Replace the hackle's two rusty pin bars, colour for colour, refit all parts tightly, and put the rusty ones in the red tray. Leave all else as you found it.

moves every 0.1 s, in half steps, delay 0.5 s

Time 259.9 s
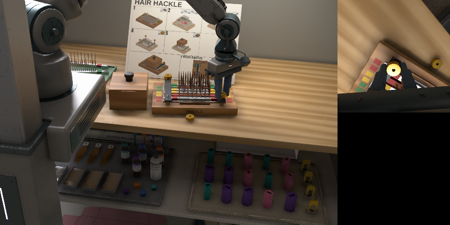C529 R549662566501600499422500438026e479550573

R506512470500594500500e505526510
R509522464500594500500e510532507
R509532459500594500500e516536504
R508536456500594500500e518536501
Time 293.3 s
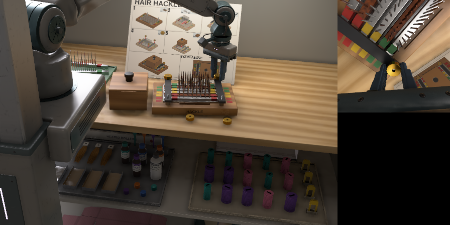C529 R549664604501600499414501551026e469572587

R499498499499380501500
R500498500500388500500
R500498500500428500500
R500498500500470500500
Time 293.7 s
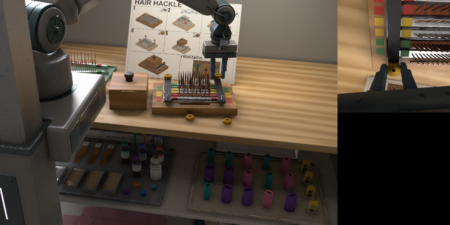C529 R549664604501600500406501466026e471567584

hold
hold
R500484500500506500500
R497470500500514500500
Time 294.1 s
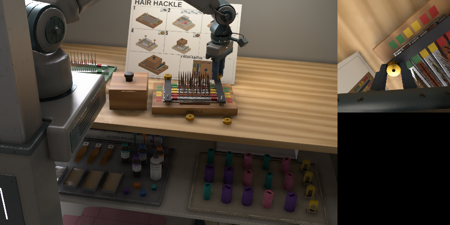C529 R549663603500600499453500412026e474564582

R488468507500540500500e473486511
R471480517500568500500e461494521
R446508534500584500500e446506531
R428534545500590500500e436522539
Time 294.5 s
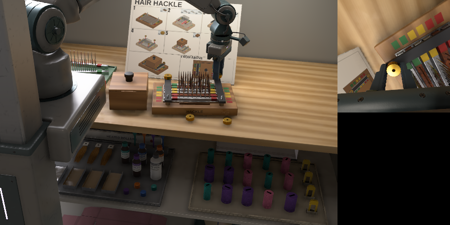C529 R549662603500600499454499411026e474563582

R421556546500592500500e435538540
R426566543499590501500
R450566530499582501500
R474558516500570500500
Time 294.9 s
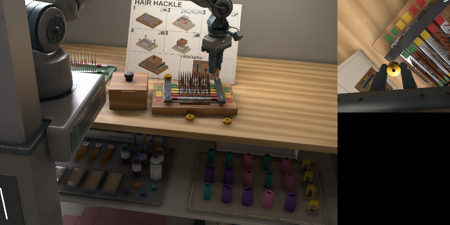C529 R543659607501600500422500438026e467561585

R490542505500544500500
R497524500500518500500
R500510500
hold
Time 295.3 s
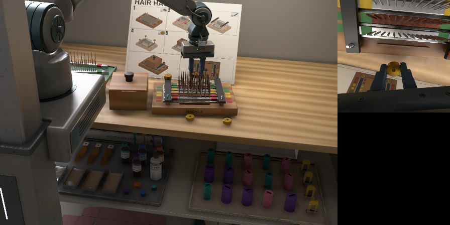C529 R529671616500600499400500496026e455570592

hold
hold
R501500499500500500518
hold
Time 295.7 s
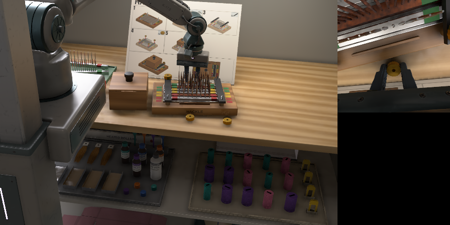C529 R527678616501600499401501516026e455574593

hold
hold
R500492500500502500500
R500476500500504500500e490488502
R500464500500524500500e486486503
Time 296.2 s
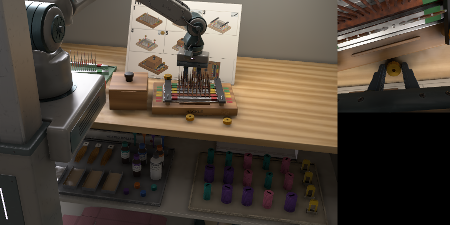C529 R527678616501600499401501516044e455575593

R499462501500558500500e483486503
R500464500500584500500e483490503
R497464497500594500500e482492505
R496466496500596500500e479494505
R494468497500598500500
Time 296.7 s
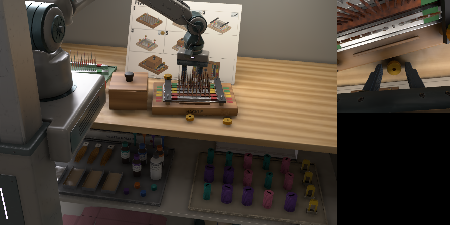C529 R528675616501600499402501519044e454573593

R493472496500598500500
R491474495500598500500e479496505
R489474495500598500500e475500506
R486476492499598501500e476498505
